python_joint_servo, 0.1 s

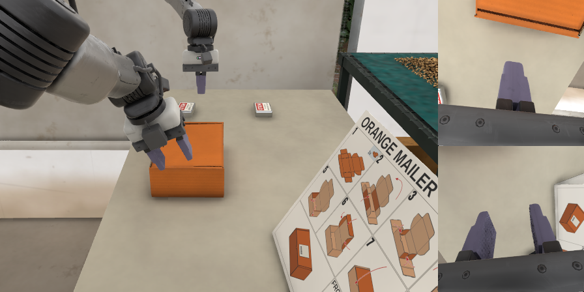R joints 70 43 -118 127 25 -58 7, 367 -127 170, 34 24 -91, 92 12 38, 45. L joints 39 63 -75 120 58 -67 -26, 357 282 157, 3 -14 -99, -99 -12 -1, 0. Torso joints 522. Base. Camera 527 -798 539, -10 88 -46, 99 11 1
right.servo_j([1.214, 0.742, -2.054, 2.210, 0.440, -1.020, 0.129])
right.gripper.move(0.045)
left.servo_j([0.678, 1.106, -1.314, 2.096, 1.004, -1.162, -0.446])
left.gripper.move(0.000)
torso.move(0.522)
base.move(0.000, 0.000, 0.000)

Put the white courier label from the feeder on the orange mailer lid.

right.servo_j([1.156, 0.980, -2.089, 2.272, 0.161, -0.937, 0.094])
left.servo_j([0.681, 1.103, -1.313, 2.091, 1.015, -1.172, -0.450])
